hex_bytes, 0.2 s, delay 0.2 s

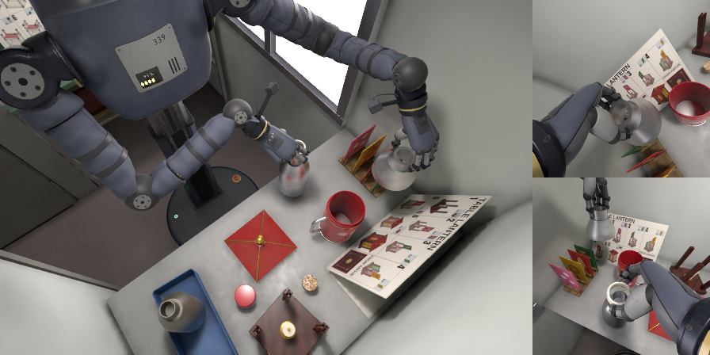R 71 783 489, 40 85 34, 66 -1 -75, 45, tips 16 16 124, 24 76 125, 6 77 125, -10 42 56, -22 41 51. L 342 723 418, 0 100 0, -49 0 87, 50, tips 13 -16 124, 21 -81 126, 4 -81 126, -13 -74 122, -27 -76 109. Base. Camera 1064, -2 89 45, 100 2 0

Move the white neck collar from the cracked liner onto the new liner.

7BC803878808804805AE8800800800800800800800800800800800800800800800800800800800800800A297FF7F4800800800800800800800800800800800800800800800800
